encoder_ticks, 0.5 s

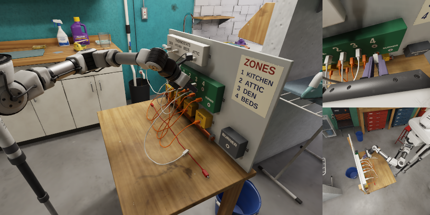R joints -46 91 82 105 129 74 -64, 893 -47 264, 75 2 -66, 2 -100 -1, 13. Torso joints 608. Base. Camera 494 -615 585, 34 78 -52, 91 -40 0
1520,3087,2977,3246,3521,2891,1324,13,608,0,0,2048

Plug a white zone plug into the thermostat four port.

1534,3087,2978,3218,3520,2881,1336,0,608,0,0,2048
